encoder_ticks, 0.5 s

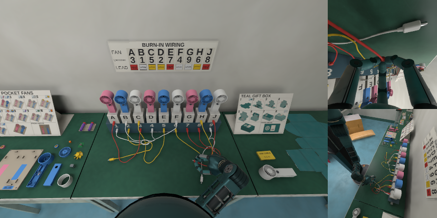R joints 53 6 110 29 -88 -147, 405 -176 59, 42 60 -69, -51 78 37, 2, tips 0 -13 151, 12 7 150, -2 1 145. Torso joints 660. Base. Head 0 46. Camera 111 -1 757, 70 0 -72, 0 -100 0
2654,2119,3301,2383,1051,373,2,0,-13,151,12,7,150,-2,1,145,660,0,0,2048,2049,2569

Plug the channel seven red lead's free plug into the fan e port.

2381,2041,3487,2087,1100,866,2,1,5,140,-10,-10,133,7,-4,139,660,0,0,2048,2049,2569
